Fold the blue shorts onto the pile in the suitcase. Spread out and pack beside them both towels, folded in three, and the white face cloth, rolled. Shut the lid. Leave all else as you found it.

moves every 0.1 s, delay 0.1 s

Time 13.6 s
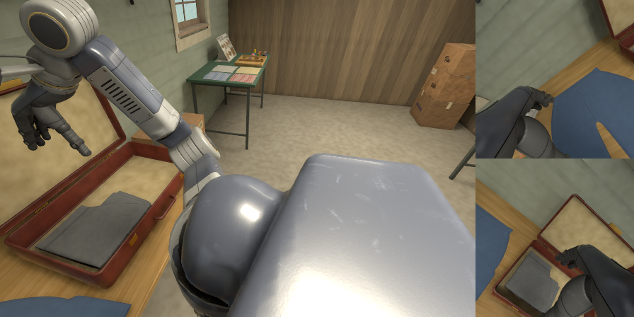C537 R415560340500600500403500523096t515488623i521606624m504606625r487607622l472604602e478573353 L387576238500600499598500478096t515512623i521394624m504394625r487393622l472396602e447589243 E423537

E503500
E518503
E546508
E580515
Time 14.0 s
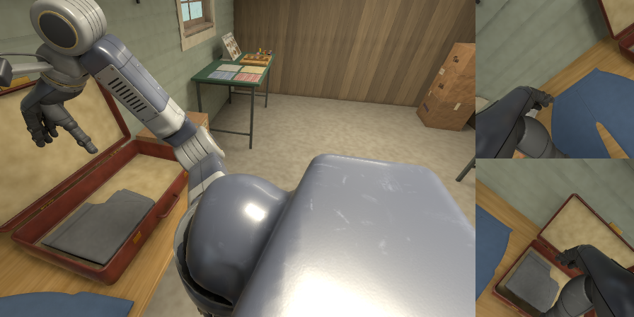C538 R419560344500600500404500527096t515488623i521606624m504606625r487607622l472604602e483573353 L387575243500600499597500474096t515512623i521394624m504394625r487393622l472396602e448589245 E425538

E611520
E632524
E642526
E639525
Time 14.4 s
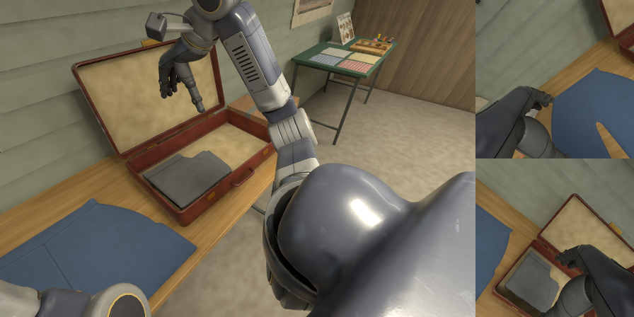C543 R481559369500600500427500568096t515488623i521606624m504606625r487607622l472604602e542571349 L406574295499600499574500432096t515512623i521394624m504394625r487393622l472396602e461587269 E452543

E623522
E596517
R499499498 E560511
hold
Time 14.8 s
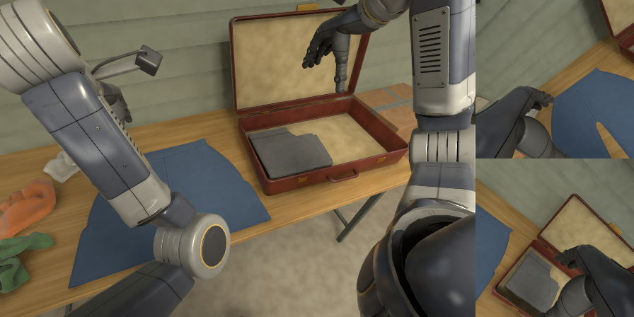C548 R553557362500600500470500595096t515488623i521606624m504606625r487607622l472604602e596570314 L450572334499600500531500405096t515512623i521394624m504394625r487393622l472396602e486585285 E482548

hold
hold
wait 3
E501501
E510514
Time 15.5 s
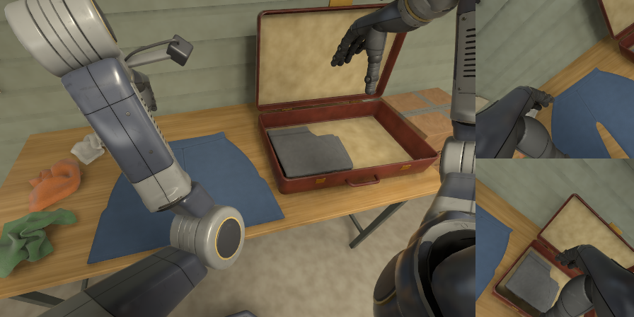C549 R561556359500600500476500597096t515488623i521606624m504606625r487607622l472604602e601569308 L458571338499600500524500403096t515512623i521394624m504394625r487393622l472396602e489585286 E486549

E528540
E546565
E554575
E544562
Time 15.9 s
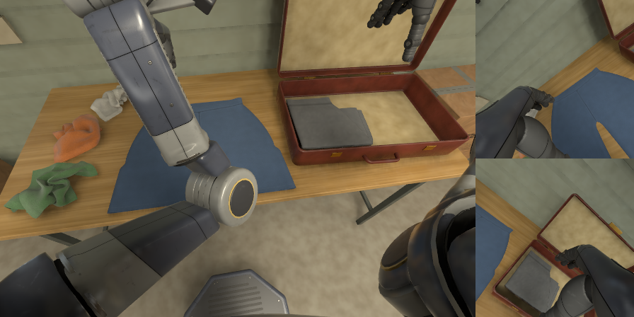C559 R577553353500600500489500599096t515488623i521606624m504606625r487607622l472604602e610566297 L471568345499600500512500401096t515512623i521394624m504394625r487393622l472396602e496582289 E493559

hold
hold
hold
hold
